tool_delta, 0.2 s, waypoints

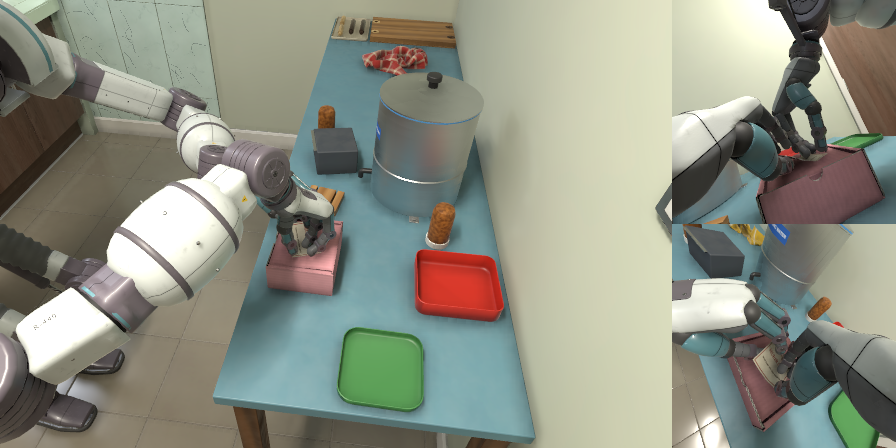R -47 671 657, -12 99 -6, 87 13 48, 13, tips 21 41 153, 30 74 155, 6 75 154. L -46 663 716, 65 59 -48, -60 79 15, 16, tips 21 -40 154, 30 -76 155, 6 -76 155. Base. Camera 759, 2 68 73, 100 -4 0

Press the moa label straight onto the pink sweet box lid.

R498499508501500500502t500500500i500502500 L504502500498508506502t500501499i499500500m500499500 B499500500
